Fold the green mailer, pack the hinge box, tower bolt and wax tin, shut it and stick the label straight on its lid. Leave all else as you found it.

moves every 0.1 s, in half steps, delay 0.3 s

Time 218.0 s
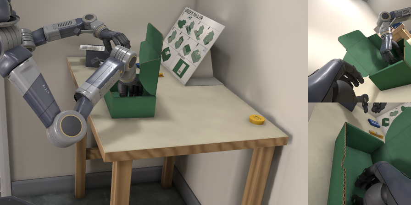C524 R485643572500600500523500597020t515530624i521563625m504566625r487567622l472569609e450628487 L474619640554571455449570550023t515473625i521434625m504434625r488433622l472431609e365625658

Ri500511502 L593506452495490493500e555502487
L578504441499490496500e545500489
Ri499510502 L552502442501492497500e525506488
Rt501495501m500503501 L510500451502494499500
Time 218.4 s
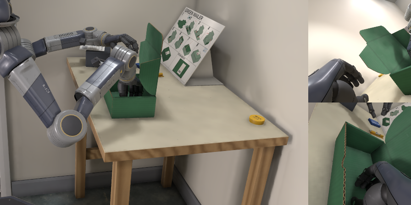C524 R485643572500600500523500597026t515526624i521565625m504568625r487567622l472569609e450628487 L489619641567558455451581532024t515473625i521434625m504434625r488433622l472431609e375629653

Rt501498501i499506501m500502501 L476500460
Rt501501500i500505501m500501501 L456498466500498500500
Rt501503500i500503501m499500501 L451498459500498500500
Rt502504499m499500500 L453498448501490504500i501498501e447518485
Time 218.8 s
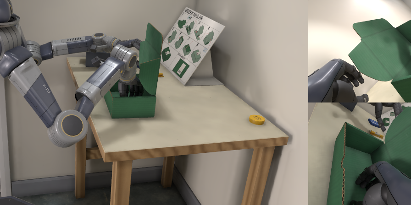C524 R485642572500600500523500597035t514519625i521570626m504569626r487567622l472569609e450628487 L497620630571558459450582529023t515473625i521434625m504434625r488433622l472431609e375632650

Rt502506499i501502500m499500500 L460494443503480507500e443506497
Rt502508499i501501500m500499500 L475492454505478507500e457486517
Rt502509499i501500500 L487496467505480507500i501498500e475476529
Rt502510499i501498500m500498500 L492496469502482506500
